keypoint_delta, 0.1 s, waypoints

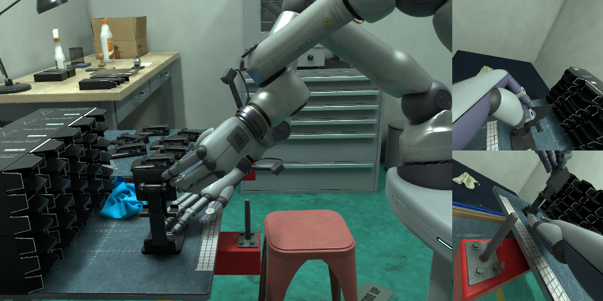R -51 469 835, -18 97 -14, -74 -23 -63, 34, tips 61 114 81, 33 158 106, 6 170 110, -22 160 106. L -103 279 699, -80 57 17, 15 -8 99, 0, tips 16 -41 137, 23 -56 138, 6 -55 135, -12 -53 134. Camera 1225, -1 32 95, 100 4 0

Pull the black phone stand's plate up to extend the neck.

R498513499506496503527510520t500500501i499496504m500479520r500499502 L499491498500499501500499501t503477491i499517493m500501499r500500500
